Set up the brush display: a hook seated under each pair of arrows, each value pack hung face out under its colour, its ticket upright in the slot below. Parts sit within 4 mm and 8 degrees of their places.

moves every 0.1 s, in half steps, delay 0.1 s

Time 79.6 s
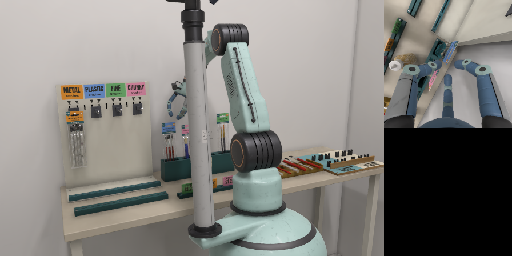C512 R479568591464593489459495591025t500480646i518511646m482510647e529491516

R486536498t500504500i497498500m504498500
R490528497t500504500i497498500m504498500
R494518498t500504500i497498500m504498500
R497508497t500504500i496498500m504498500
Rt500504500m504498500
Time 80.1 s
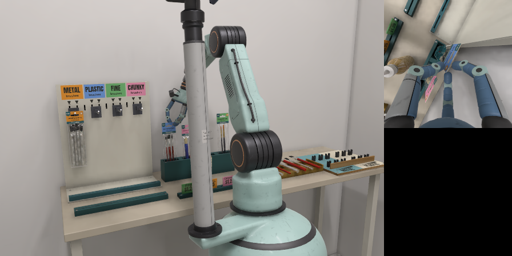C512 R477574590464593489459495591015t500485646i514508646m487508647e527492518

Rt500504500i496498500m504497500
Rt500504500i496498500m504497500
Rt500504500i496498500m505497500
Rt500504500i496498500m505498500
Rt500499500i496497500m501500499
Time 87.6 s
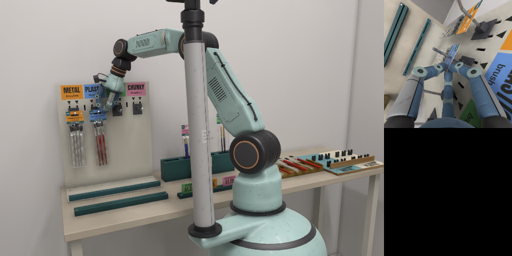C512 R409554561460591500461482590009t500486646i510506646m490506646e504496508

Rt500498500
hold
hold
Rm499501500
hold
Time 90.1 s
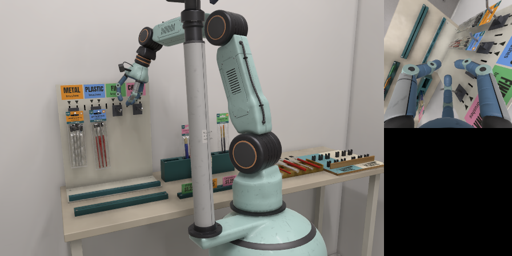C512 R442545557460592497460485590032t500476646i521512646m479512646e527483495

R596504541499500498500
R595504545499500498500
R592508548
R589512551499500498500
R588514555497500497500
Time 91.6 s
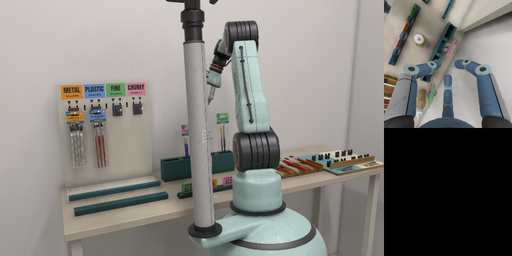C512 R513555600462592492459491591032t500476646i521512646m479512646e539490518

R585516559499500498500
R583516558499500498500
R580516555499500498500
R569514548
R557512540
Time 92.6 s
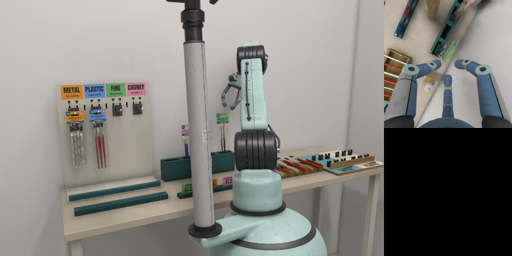C512 R542560619463592489459494591032t500476646i521512646m479512646e551507540

hold
hold
hold
hold
hold
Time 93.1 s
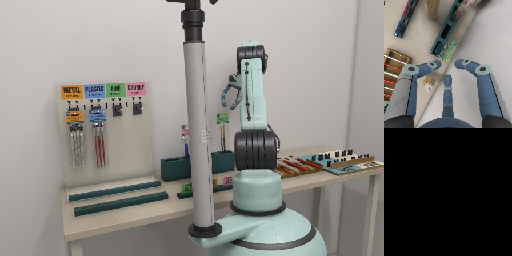C512 R542560619463592489459494591032t500476646i521512646m479512646e551507540

hold
hold
hold
hold
hold
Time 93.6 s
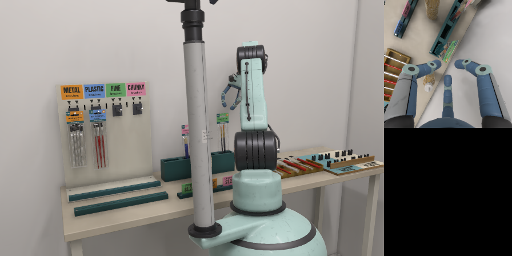C512 R542560619463592489459494591032t500476646i521512646m479512646e551507540

hold
R496510499t500503500i498499500m502499500
R490522497499502498500t500505500i496498500m504498500
R487530496
R485534495498500499500t500505500i496498500m504498500
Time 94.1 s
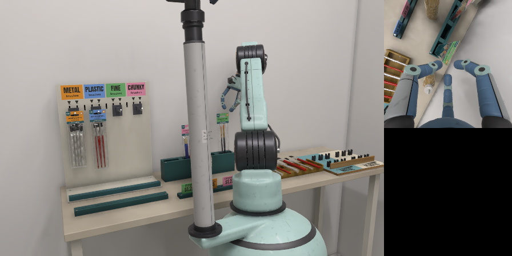C512 R540565618464593489460495591024t500481646i517510646m483510646e550506539

R488528497t500505500i496498500m504498500
R494518498t500505500i496498500m504498500
R498508499t500505500i496498500m504498500
Rt500505500i496498500m504498500
Rt500505500i496497500m504498500
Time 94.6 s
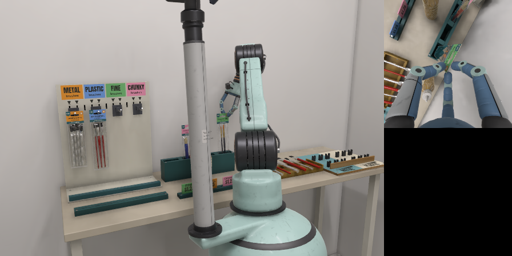C512 R539569618464593488459496591012t500488647i512508647m487507646e549506539

Rt500505500i496497500m504498500
Rt500505500i496497500m504497500
Rt500501500i495497500m504497500
Rt500503498i496498498m503497498
Rt500508495i490494493m509494493
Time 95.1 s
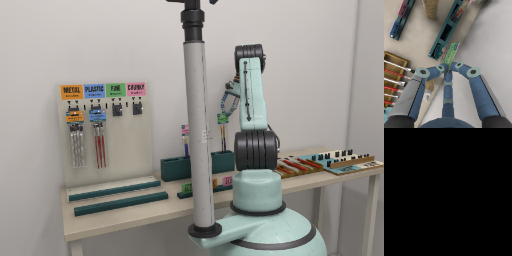C512 R539569618464593488459496591003t500491647i508505647m491505647e549506539

Rt500513493i486492490m514492490
Rt500513492i487491490m514491490
R500498500t500511494i491492493m510493493
R500486500t500509495i494493495m507494495
R500472500t500508496i494492495
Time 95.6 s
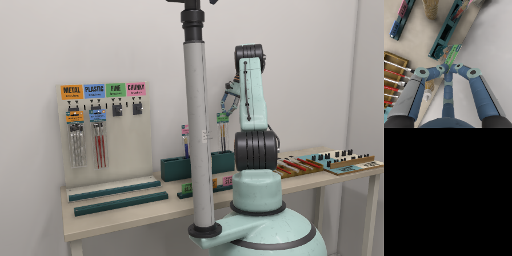C512 R539568618464593488459496591000t500493646i506505645m493505645e549506539

R500454500
R500438500
R501422498
R503414488502502501500t500510495i493491494m508493495
R514432454506510502500t500511494i491490493m509492494
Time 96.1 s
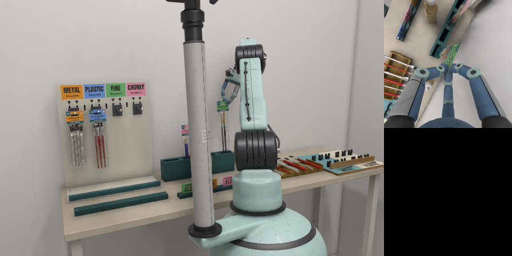C512 R539548616464593490461494592000t500493646i506505645m493505645e550506539

R520462418510516503500t500509495i490493494m509493494
R500482402510516503500
R469492407508512502500t500511494i489493493m511493493
R436500429504506501500t500512493i488491491m512492492
R415506448i487491491m513491491
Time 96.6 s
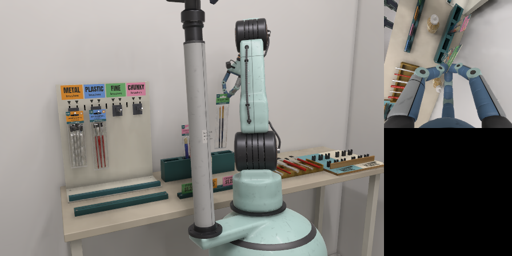C512 R534544595461592501471487595000t500493646i506505645m494505645e544486508

R407508456
R405508455t500512493
R405508455
R407506456
R406506458
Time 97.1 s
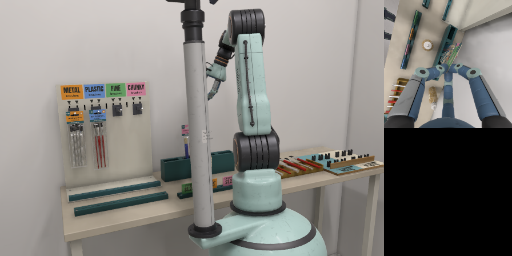C512 R505547582462593501471487595000t500493646i506505645m494505645e539482496

R404508457
R406508458499500502500
R407506456
R405506455
R404508457
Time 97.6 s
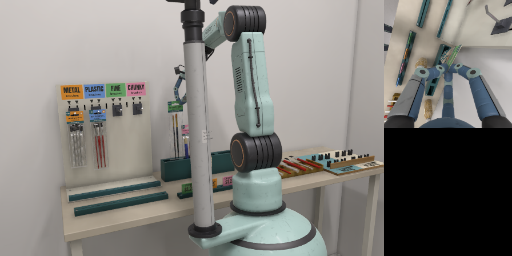C512 R481549571462593501471487595000t500493646i506505645m494505645e537481490

R406508458
R406508458
R403508455
R402506456
R407506462
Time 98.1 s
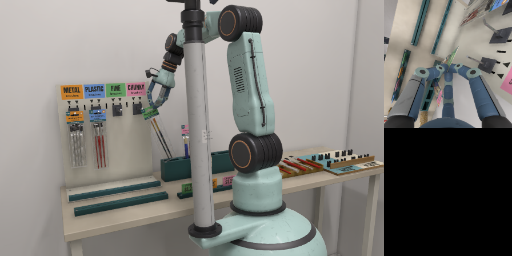C512 R452551558462593501471487595000t500493646i506505645m494505645e533482491

R412506472
R427504487t500510495i489493493m510493494
R440502497t500509495i491494494m509494494
R460500503t500509496i492494495m508494495
R474500505
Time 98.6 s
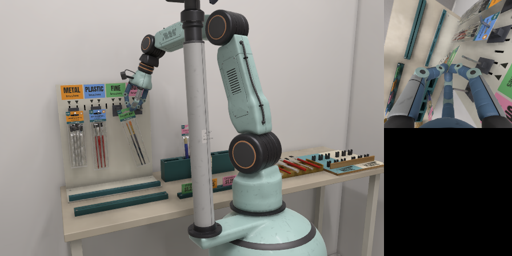C512 R436552556462593501471487595000t500492646i505505645m494505645e524484497

R487500502499500502500
Rt500509495
hold
hold
hold
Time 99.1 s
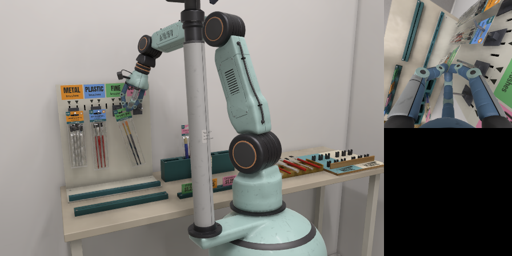C512 R434552556461592501471487595000t500492646i506505645m494505645e523485497

R502498501497496503500
R502498501494490505500
R501498502492486506500
R501498502491484508500
R500498500491484508500
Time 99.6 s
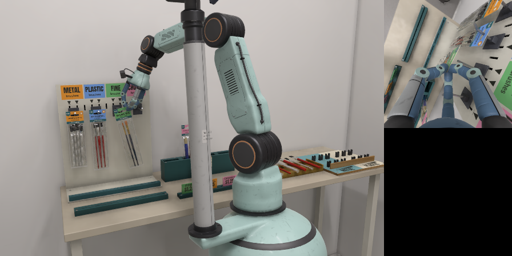C512 R435551556457590491462491592000t500492646i506505645m494505645e522486500

R500498500492486506500
R500498500494490505500
R500498500496494505500
R502500501497496503500
hold
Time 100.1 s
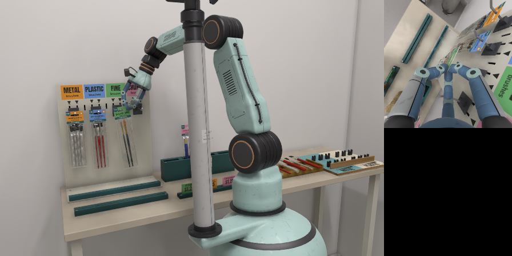C512 R435551556454587484455493589000t500492646i506505645m494505645e522487502

R500500500
hold
hold
R497500503
R496502507499500498500
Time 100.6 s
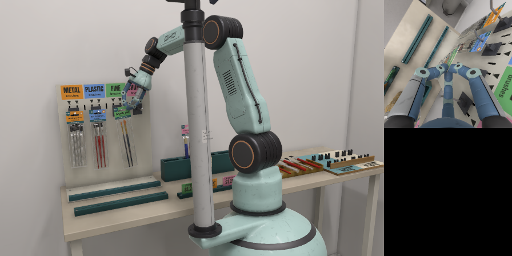C512 R434551557455587483455494589000t500492646i506505645m494505645e521487502

R496502507497498497500
R495500509
R495500509
R495500509
R495500509
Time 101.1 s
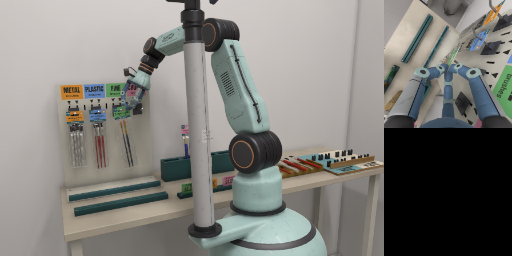C512 R433551559456588482454495589000t500492646i506505645m494505645e519488505

R495500511
R495502511
R497506512
R497510512
R495508511
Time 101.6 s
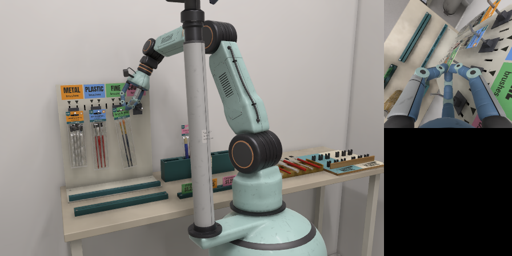C512 R432552562456588482454496589000t500492646i506505645m494505645e517490508

R494506513
R494506513
R494504513504500501500
R494500515507500504500
R494500513509500505500
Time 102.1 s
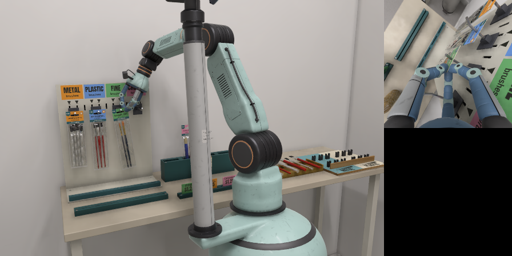C512 R430553566454588485454492589000t500492646i506505645m494505645e516491510

R494500513511500505500
R494500513511500505500
R495500511507500504500
R495500509505502504500
R498500508506502502500
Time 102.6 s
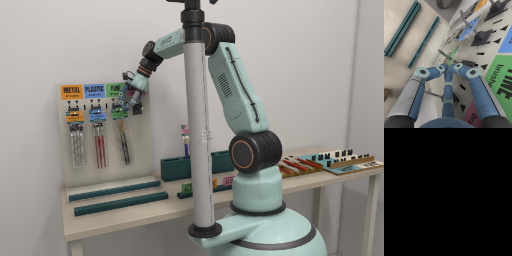C512 R429553569451587491455484588000t500493646i505505645m494505645e517491509

R499500504504500501500
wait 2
Rt500507496i494495496m506496496
Rt500502499i498498499m502498499
Rt500499500i501501500m499501500
Rt500497500i503502500m497502500
Rt500495500i504502500m496502500
